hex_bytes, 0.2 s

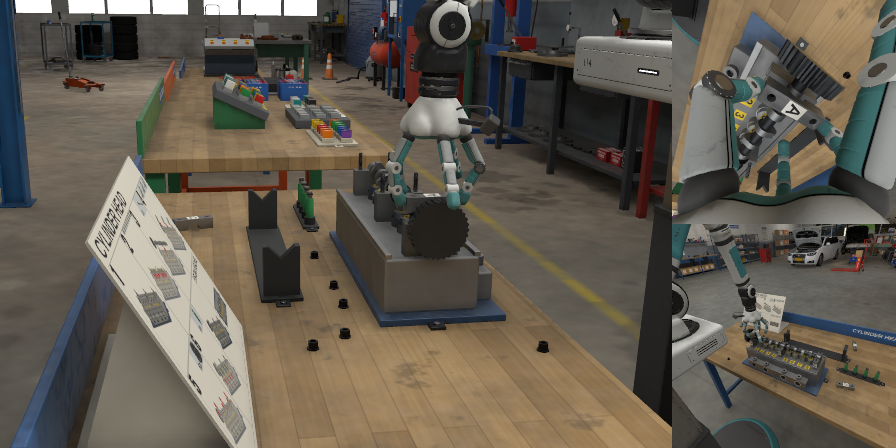R 149 274 1192, -2 100 -1, -99 -2 17, 88, tips 0 -47 147, 113 -36 129, 31 42 148, -34 47 147, -112 -36 130. Base. Camera 466, 0 26 96, 100 -1 0

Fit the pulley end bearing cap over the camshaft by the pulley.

80580884380080080088F800800800800800800800800800800800800800800800800800800
